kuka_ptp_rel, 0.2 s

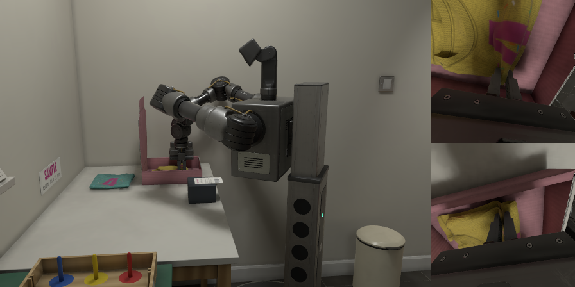R joints 109 22 -127 92 -58 20 38, 563 -210 38, -4 6 -100, -86 -51 0, 6. L joints 106 -13 -115 82 -60 16 128, 493 -89 37, 4 -6 -100, -86 -51 0, 11. Torso joints 597. Base. Camera -350 1349 534, 41 -89 -21, -91 -42 0

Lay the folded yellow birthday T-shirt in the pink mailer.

R: PTP_REL {A1 -0.14, A2 0.00, A3 0.00, A4 0.03, A5 0.06, A6 -0.16, A7 0.03}
R: GRIP(4.4)
L: PTP_REL {A1 -0.10, A2 -0.04, A3 -0.03, A4 0.00, A5 0.03, A6 -0.11, A7 0.03}
L: GRIP(7.4)
